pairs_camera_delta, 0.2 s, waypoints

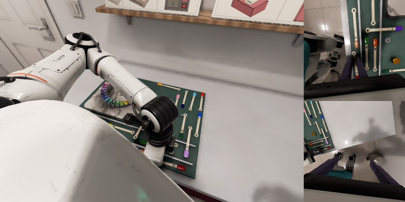R 286 139 146, 0 69 72, 73 50 -48, 128. L 17 207 469, 0 70 72, 27 -69 67, 18. Base. Camera 503, 0 -69 -72

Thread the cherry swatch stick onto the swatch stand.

R: position x=+1 y=+0 z=+0 | L: position x=+0 y=+1 z=+0 rotation rx=-0.3 ry=+0.2 rz=+0.7 grip=-18 | base forward=+0 left=+0 turn_left=+0.0
